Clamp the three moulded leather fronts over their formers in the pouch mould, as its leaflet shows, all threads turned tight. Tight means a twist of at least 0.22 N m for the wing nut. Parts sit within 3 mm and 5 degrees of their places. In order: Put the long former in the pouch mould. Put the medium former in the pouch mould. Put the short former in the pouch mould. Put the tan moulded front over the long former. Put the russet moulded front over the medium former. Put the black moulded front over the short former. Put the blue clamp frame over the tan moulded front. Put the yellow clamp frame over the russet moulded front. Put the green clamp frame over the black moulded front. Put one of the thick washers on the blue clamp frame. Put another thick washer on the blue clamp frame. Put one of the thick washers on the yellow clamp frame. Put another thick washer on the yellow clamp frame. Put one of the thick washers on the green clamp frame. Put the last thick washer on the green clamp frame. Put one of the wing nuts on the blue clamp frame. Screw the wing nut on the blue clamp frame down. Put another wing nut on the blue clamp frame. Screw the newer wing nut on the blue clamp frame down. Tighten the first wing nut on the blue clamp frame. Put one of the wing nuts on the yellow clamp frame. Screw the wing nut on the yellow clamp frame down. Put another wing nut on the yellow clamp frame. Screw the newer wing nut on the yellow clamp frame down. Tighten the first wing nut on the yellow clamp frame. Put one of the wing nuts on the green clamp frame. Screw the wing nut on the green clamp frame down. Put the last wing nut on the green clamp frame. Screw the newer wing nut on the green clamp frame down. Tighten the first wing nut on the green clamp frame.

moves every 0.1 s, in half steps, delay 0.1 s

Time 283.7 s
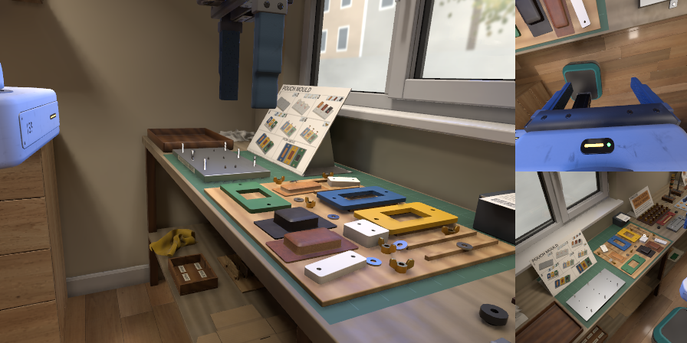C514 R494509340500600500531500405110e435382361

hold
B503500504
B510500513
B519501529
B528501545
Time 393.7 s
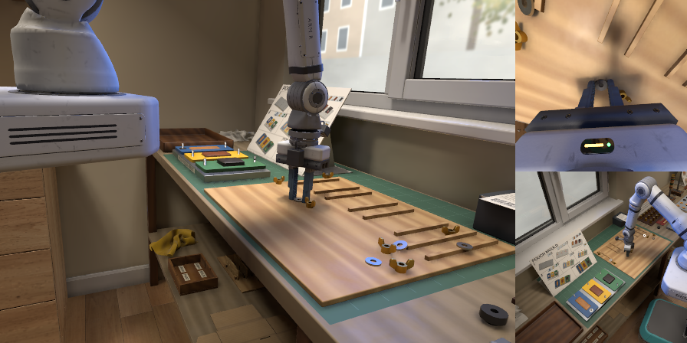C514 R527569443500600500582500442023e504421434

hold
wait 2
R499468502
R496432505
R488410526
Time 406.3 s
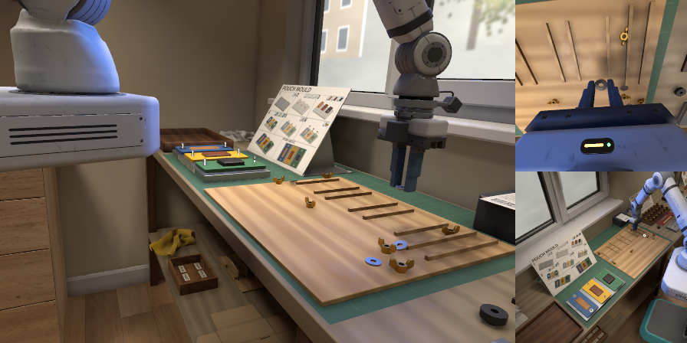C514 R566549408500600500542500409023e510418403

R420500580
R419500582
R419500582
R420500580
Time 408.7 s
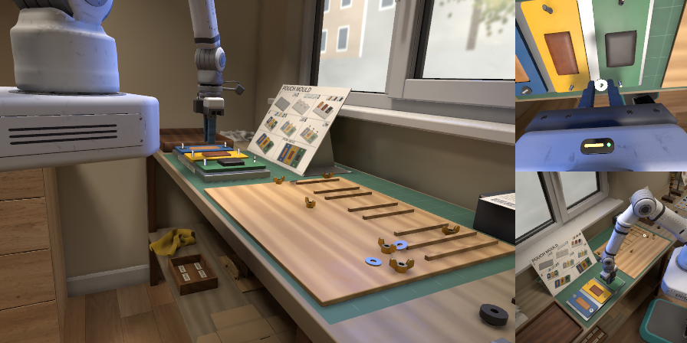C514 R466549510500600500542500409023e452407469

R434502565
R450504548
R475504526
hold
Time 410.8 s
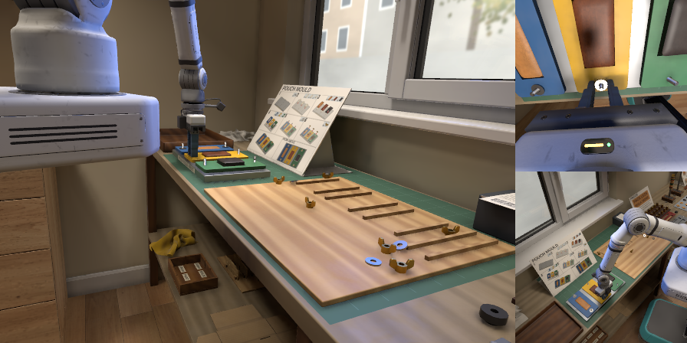C514 R453563523500600500542500409023e444421482

hold
R500500500500500500510
R500500500500500500509
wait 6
R502470497500502500500
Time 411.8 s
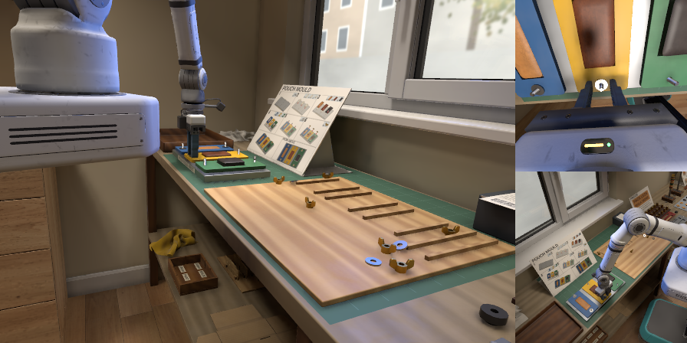C514 R453563523500600500542500409032e444421482

R511444493501506498500
R542444479504522495500
R573466461503538492500
R592482453502544491500
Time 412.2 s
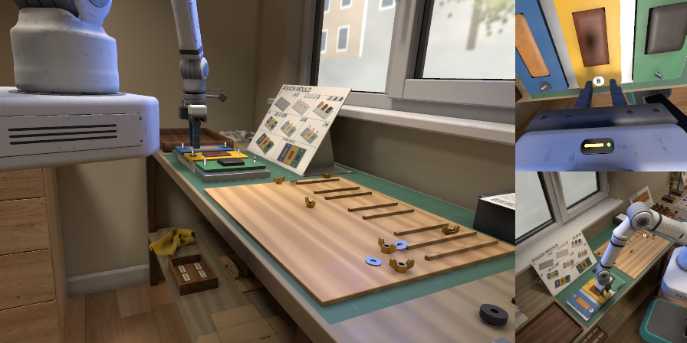C514 R457554521501600501536501407032e445414477

R594492451500546490500
R592496450501546488500
R593500448500546487500
R596500448499546489500
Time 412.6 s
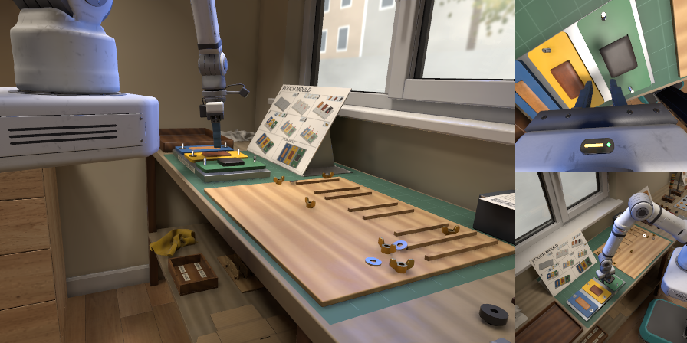C514 R476552511508600501503501400032e455411471

R595500449499546489500
R593498448497546488500
R593498445496546489500
R594500447496546489500
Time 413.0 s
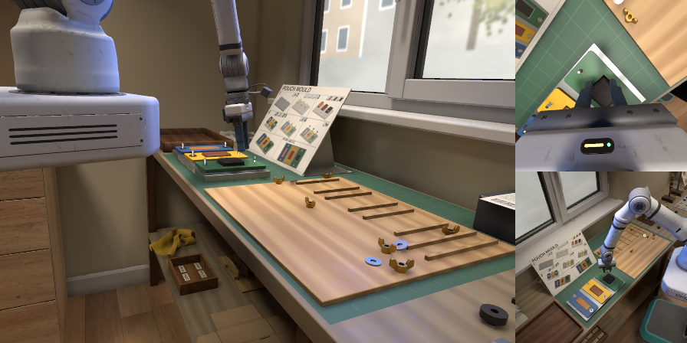C514 R496552500516599496470501405032e465411467

R594502447495546491500
R590504449493546489500
R585510449493542489500
R565522462495532494500
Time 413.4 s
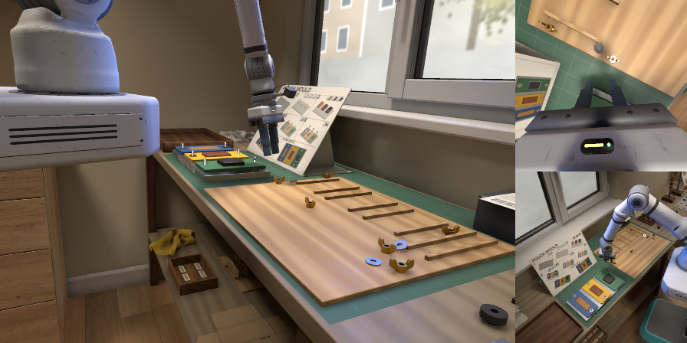C514 R515552489519597486440500420032e476414462

R542530475496522495500
R520522487
R505508496
R500500500500500500500
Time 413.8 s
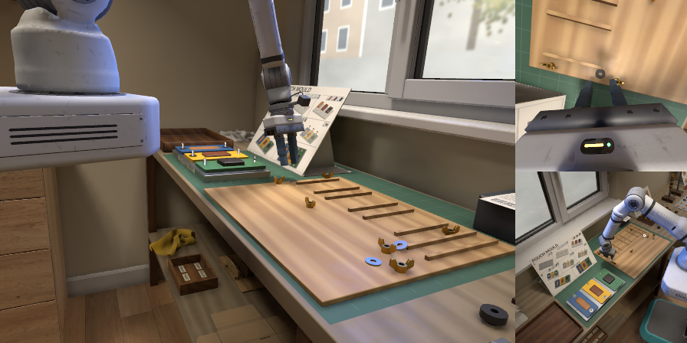C514 R525557482519596480427500432032e482420461

hold
hold
R500498500500500500468
R500498500
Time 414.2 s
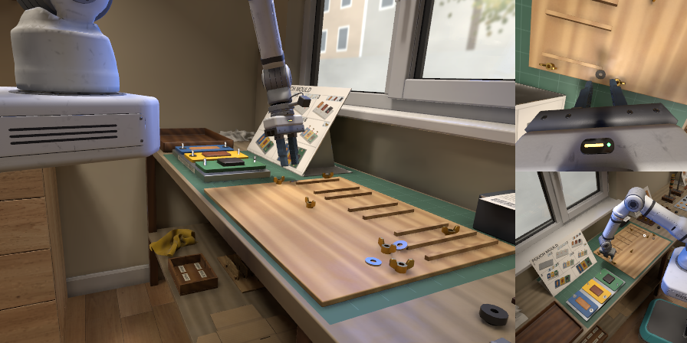C514 R525558482519596480427500432032e483420461

hold
hold
hold
hold
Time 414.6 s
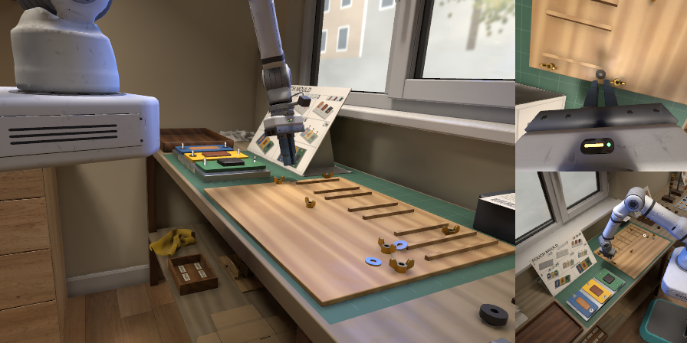C514 R525557482519596480427500432010e483420461

R503502500502496501500
R512508497507474508500
R523516493513448515500
R527518491514438521500
